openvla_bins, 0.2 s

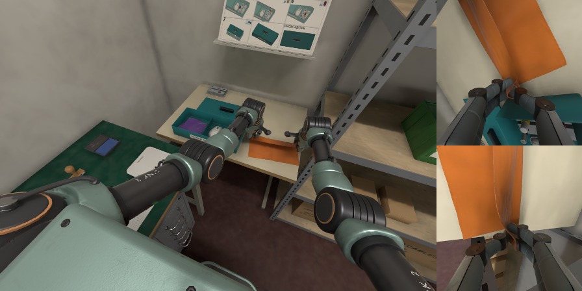R 378 -4 816, 17 26 95, 18 -96 23, 0, tips 0 -2 145, 12 4 148, -12 5 147. L 184 -54 855, 23 35 91, -70 71 -10, 0, tips 0 5 146, 12 -2 147, -12 -6 148. Base. Head 22 50. Camera 1490, 0 -64 -77

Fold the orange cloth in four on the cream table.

126 145 128 116 124 130 0 128 128 128 128 128 128 128 128 128 126 147 127 117 129 144 0 128 128 128 128 128 128 128 128 128 128 128 128 128 128
